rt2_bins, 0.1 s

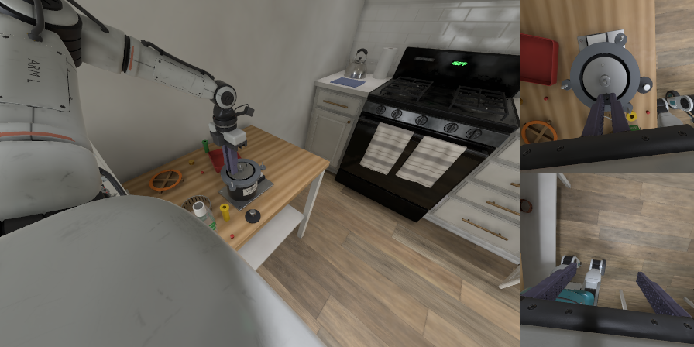R 312 -202 355, 0 0 -100, 0 -100 0, 128. L 398 471 151, 0 1 -100, 1 -100 -1, 13. Base. Head 45 42. Camera 129 59 561, 53 52 -67, 71 -71 0

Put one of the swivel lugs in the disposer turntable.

0 128 128 128 128 128 128 0 128 128 127 128 128 128 255 128 128 128 128 128
